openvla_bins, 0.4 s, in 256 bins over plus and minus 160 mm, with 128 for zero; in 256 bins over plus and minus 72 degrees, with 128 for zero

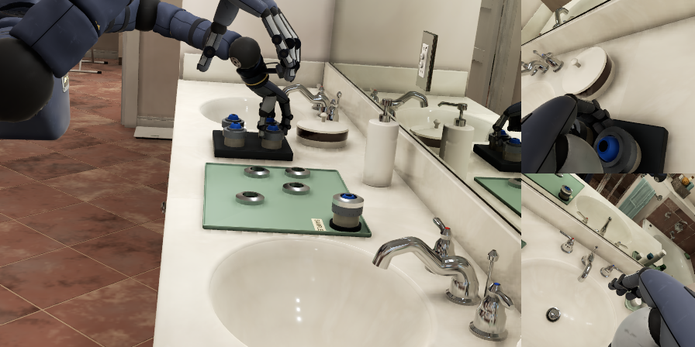R -20 -147 1026, -8 95 29, 100 8 2, 96, tips 15 -12 123, 21 106 124, 4 106 125, -13 107 122, -28 104 102. L 30 -104 1829, -8 95 29, -67 16 -72, 58, tips 15 -10 125, 24 -83 126, 7 -83 125, -10 -40 66, -21 -39 59. Base. Camera 497, 8 -95 -29

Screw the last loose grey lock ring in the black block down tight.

128 128 128 128 128 128 255 128 128 128 128 128 128 128 128 128 128 128 128 128 128 128 127 128 128 134 51 104 154 128 128 128 128 128 128 128 128 128 128 128 128 128 128 128 128 128 128
